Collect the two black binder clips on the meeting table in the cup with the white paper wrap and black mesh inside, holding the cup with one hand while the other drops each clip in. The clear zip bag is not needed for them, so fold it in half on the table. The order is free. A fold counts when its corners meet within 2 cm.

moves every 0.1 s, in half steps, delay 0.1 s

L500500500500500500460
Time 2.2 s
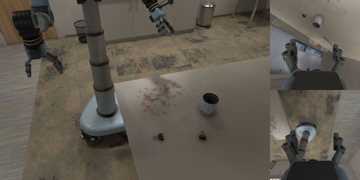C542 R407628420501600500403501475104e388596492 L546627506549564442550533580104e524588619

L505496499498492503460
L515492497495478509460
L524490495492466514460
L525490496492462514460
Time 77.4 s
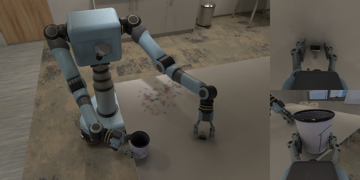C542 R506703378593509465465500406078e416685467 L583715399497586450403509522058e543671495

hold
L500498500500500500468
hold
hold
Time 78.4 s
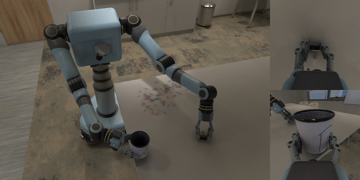C542 R506703378593509465465500406078e416685467 L583715399497586449403510522032e543671496

hold
hold
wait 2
L499486502
L497468501
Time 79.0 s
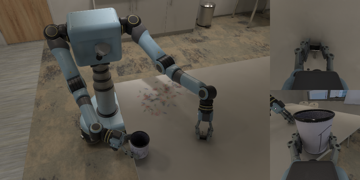C542 R506703378593509465465500406078e416685467 L583715399497586449403510522032e543671496

L489444496
L474430492500502500500
L447432484500506500500
L423442477500510500500
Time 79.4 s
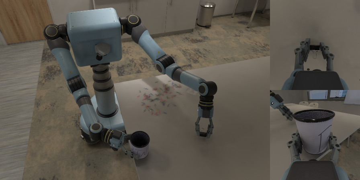C542 R506703378593509466465500406078e416685467 L581706398497586449403510522032e542670495

L407450470499512502500
L404452471499512502500
L404454471502512501500
L404456471502512501500
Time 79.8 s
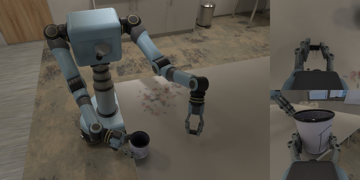C542 R506703378593509465465500406078e416685467 L564695393493586449405510529032e536671491

L405454469500512500500
L404456471500512500500
L404454471500512500500
L404456471499510502500
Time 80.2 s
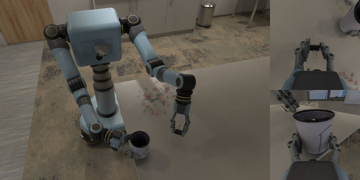C542 R506703378593509465465500406078e416685467 L544686387489586451407509536032e526668484

L404458471499510502500
L404462471500510500500
L400472469500508500500
L399486470500506500500
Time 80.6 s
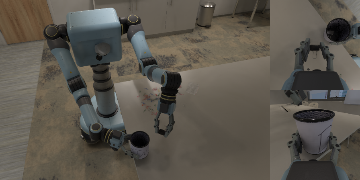C542 R506703378593509465465500406078e416685467 L525678381485586452410509543032e516662479

L406502472
L417510476
L437512480499502502500
L457510487
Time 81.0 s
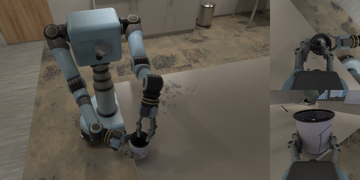C542 R506703378593509465465500406078e416685467 L506677375484587452411509545032e505657476

L480504495
hold
hold
hold
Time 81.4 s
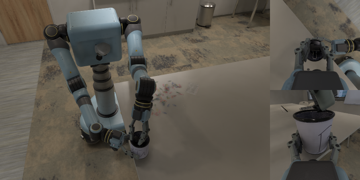C542 R506703378593509465465500406078e416685467 L500679373483586452412509546032e502657475

L500498500
L500498500501500498540
L500498500500500500540
L499498502500500500540
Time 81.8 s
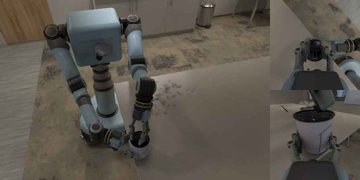C542 R506703378593509465465500406078e416685467 L500679373483586452412509546034e502656475

L501498503500500500540
L499498502498500499540
L499498502498500499534
hold
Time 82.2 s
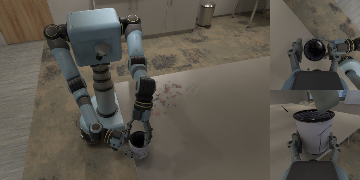C542 R506703378593509465465500406078e416685467 L500679373484586452412509546085e502656475

hold
L501502503502500501500
L508520507505498507500
L512538511508498514500
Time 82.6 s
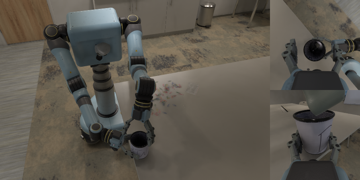C542 R506703378593509465465500406078e416685467 L500679373484586452412509546104e502657475

L510550510506500513500
L503548506503500506500
L501540503
L500526500
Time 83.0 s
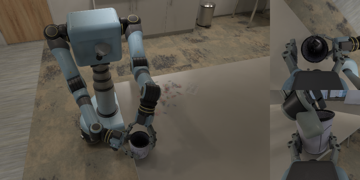C542 R506703378593510465465500406078e416685467 L502688375477587456411500546104e505660476

L500514500
L499504502
L499498502
hold
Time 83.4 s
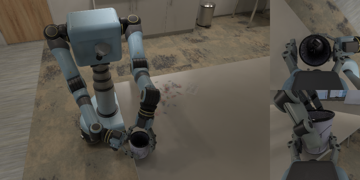C542 R506703378593509465465500406078e416685467 L502692375478587456411500546104e504662477

hold
L500498500500500500468
hold
hold
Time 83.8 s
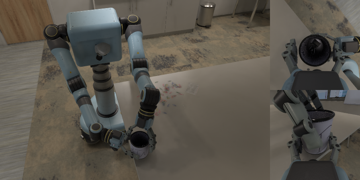C542 R506703378593509465465500406078e416685467 L502692375478587456411500546102e504662477

hold
hold
hold
hold
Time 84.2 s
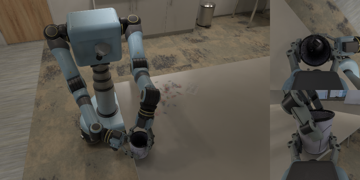C542 R506703378593510466465500406078e416685467 L502692375478587456411500546081e504661477

hold
hold
hold
R499498502500500500525
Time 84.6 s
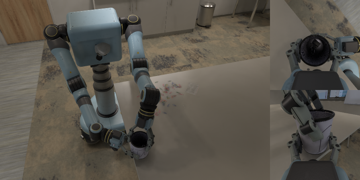C542 R506703378593510466465500406078e416685467 L502692375478587456411500546080e504661477

hold
hold
L499498502
hold
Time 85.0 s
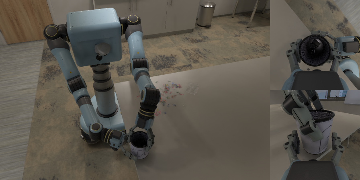C542 R506703378593510466465500406103e416685467 L502692375478587456411500546080e504661477

hold
R480496507
R444494521
R412492533
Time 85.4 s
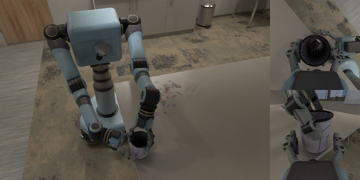C542 R504702378593510465465500406104e416686468 L502692375478587456411500546080e504662477

R400490538
R422490532 L508496507
R460496518 L522498517500498500500
L544498532500494500500
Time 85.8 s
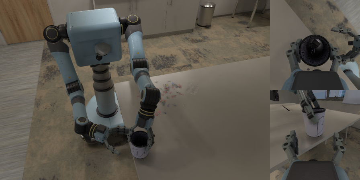C542 R488701384593510465465500406104e407702478 L502692375478587456411500546080e505662477

L564500546500492500500
L578498556500490500500
L588498564500488500500
L592498569502488501500
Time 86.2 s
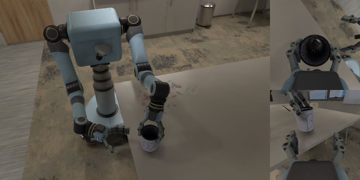C542 R487701385593509466465500406104e406703479 L516691385481587454408501540080e510672482

L592498569502488501500
L593498567500488500500
L595498568501486498500
L595498568503486499500
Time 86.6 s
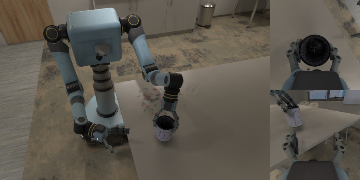C542 R487701385593509466466500406104e406703479 L535691398485586452405501532080e522682490

L595498568502488501500
L595498568500488500500
L595498568500488500500
L592496569500486500500
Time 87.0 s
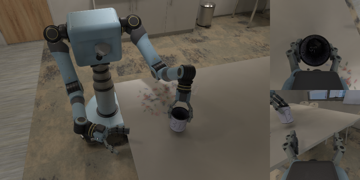C542 R487701385593509466466500406104e406703479 L554691412489587451403501523080e536686500

L593496567500486500500
L593496567500488500500
L593498567500488500500
L592498569500488500500
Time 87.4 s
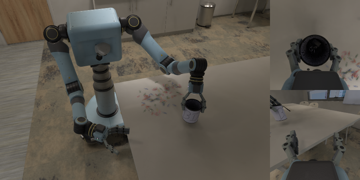C542 R487701385593509466465500406104e406703479 L573691425493587450401501514080e550686513

L592498569501486498500
L592500569501486498500
L591504566500488500500
L577522555500490500500
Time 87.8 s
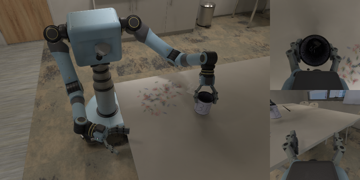C542 R487701385593509466465500406104e406703479 L592691439498587450400501505080e563682528

L548542537500492500500
L521550516
L506542506
L501526503
